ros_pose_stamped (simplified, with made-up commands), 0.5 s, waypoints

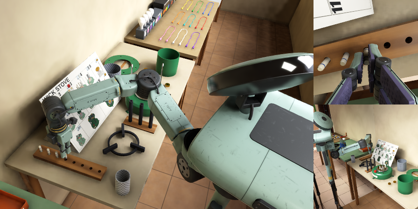R 716 203 75, 0 0 -100, -100 -7 0, 6. Base. Camera 93 538 959, 39 -63 -67, -80 -60 10
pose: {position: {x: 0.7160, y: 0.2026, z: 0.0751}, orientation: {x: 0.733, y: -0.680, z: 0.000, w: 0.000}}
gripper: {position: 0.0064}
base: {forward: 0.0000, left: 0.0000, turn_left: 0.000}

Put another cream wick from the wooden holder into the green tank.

pose: {position: {x: 0.7253, y: 0.1169, z: 0.1398}, orientation: {x: 0.730, y: -0.684, z: -0.002, w: -0.001}}
gripper: {position: 0.0000}
base: {forward: 0.0002, left: 0.0002, turn_left: -0.001}
